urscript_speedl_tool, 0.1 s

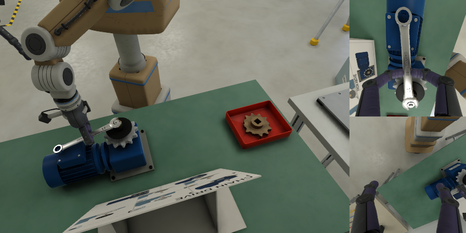R -534 379 588, 0 100 0, 95 0 -32, 126, tips 0 -74 146, 0 74 147. L -290 554 390, 0 100 0, -40 0 92, 12, tips 0 14 130, 0 -15 132. Base. Camera 718, -4 77 63, 100 6 0

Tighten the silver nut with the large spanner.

speedl(in_tool([0.000, 0.004, -0.001, 0.00, 0.00, 0.00]), a=5) # right
rq_move(0) # right
set_thumb([0.000, 0.000, 0.000]) # right
set_index([0.000, 0.000, 0.000]) # right
speedl(in_tool([-0.002, -0.007, 0.000, 0.00, 0.00, 0.00]), a=5) # left
rq_move(255) # left
set_thumb([0.000, 0.012, 0.002]) # left
set_index([0.000, -0.040, 0.030]) # left
set_base([0.000, 0.000, 0.00])
